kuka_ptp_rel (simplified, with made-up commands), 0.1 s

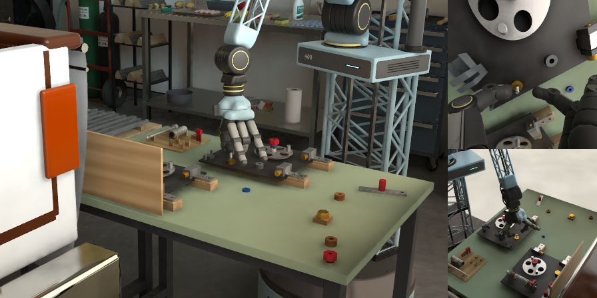R joints -14 45 -4 112 21 22 -86, 660 143 56, 2 10 -100, 21 97 10, 36, tips 0 -31 158, 30 125 157, 0 29 160, -30 118 163. Torso joints 572. Base. Camera 1804 1549 674, -59 -75 -32, -79 61 2

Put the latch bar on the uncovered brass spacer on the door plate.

PTP_REL {A1 -1.70, A2 -1.04, A3 -0.05, A4 1.15, A5 0.04, A6 -0.25, A7 1.54}
GRIP(30.6)
SET_thumb({thumb_x 0.0, thumb_y -2.0, thumb_z 0.0})
SET_middle({middle_x 0.0, middle_y 0.0, middle_z -1.0})
